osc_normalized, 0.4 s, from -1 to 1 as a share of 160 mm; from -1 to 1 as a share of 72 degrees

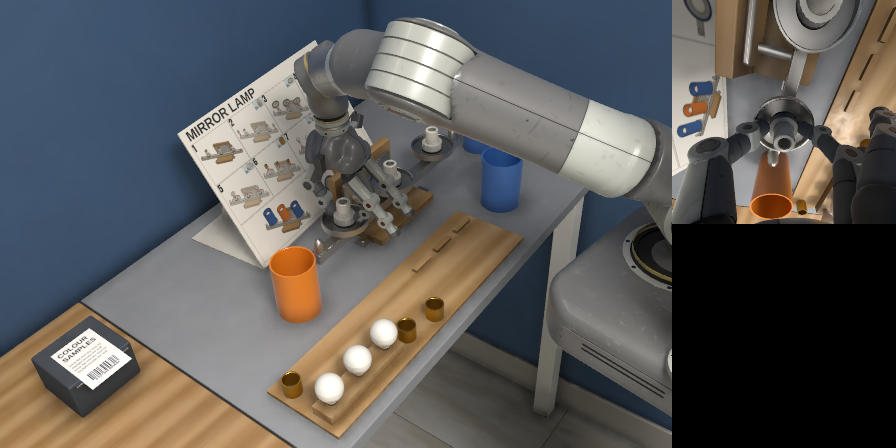R 624 111 109, -3 -2 -100, -94 -34 3, 37, tips 0 -32 175, 30 114 166, 0 28 178, -30 113 166. Base. Camera -240 796 948, 62 -48 -62, -66 -74 -9

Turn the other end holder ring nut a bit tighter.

[0.002, 0.001, 0.003, 0.000, 0.000, 0.000, 0.76, 0.000, 0.154, -0.056, 0.000, -0.075, 0.059, 0.000, -0.193, -0.093, 0.000, -0.074, 0.057, 0.000, 0.000, 0.000]
